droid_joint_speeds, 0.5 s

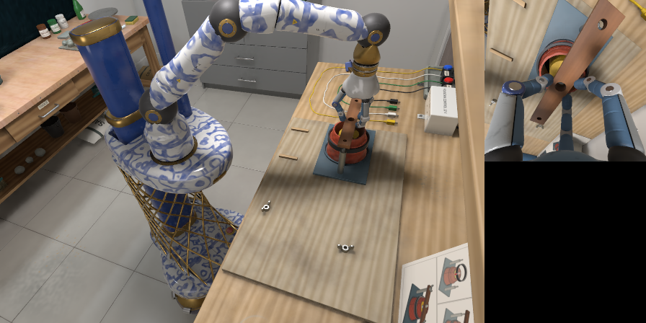R joints -37 41 0 64 0 77 17, 508 342 997, -3 -1 -100, 94 34 -3, 34, tips 0 -29 147, 18 14 145, -18 14 144. Torso joints 506. Base. Camera 814 -357 1572, -54 46 -70, 73 68 -12

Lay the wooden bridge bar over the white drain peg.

[0.00, 0.01, 0.00, 0.05, 0.00, -0.06, 0.00, 0.87, 0.000, 0.000, 0.000, 0.000, 0.000, 0.000, 0.000, 0.000, 0.000, 0.000, 0.000, 0.000, 0.000]
